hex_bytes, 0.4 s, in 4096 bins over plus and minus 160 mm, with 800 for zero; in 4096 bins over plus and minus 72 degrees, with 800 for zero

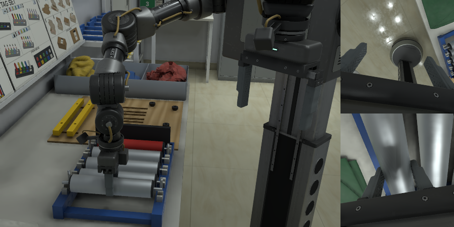R -143 611 910, 0 100 0, 8 0 100, 49. L 177 240 590, 0 100 0, -68 0 73, 110. Base. Camera 691, 1 39 92, 100 -3 0

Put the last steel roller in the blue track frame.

7FB80A8A8800800800A44800800800800800800000800800800
